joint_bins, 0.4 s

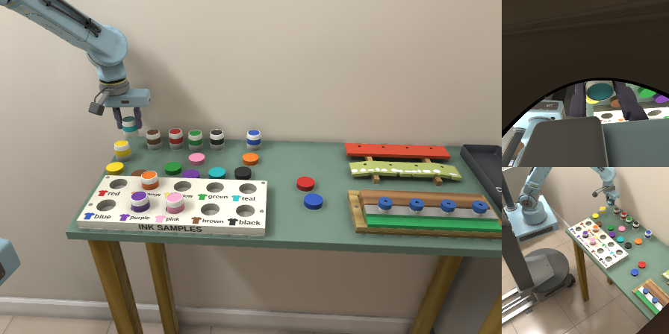R joints 28 28 2 105 -16 55 -56, 497 -219 73, 1 0 -100, 27 -96 0, 36. Torso joints 455. Base. Camera -274 -748 535, 80 20 -56, 24 -97 0

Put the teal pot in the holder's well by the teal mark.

156 126 125 109 122 153 89 117 128 128 128 128
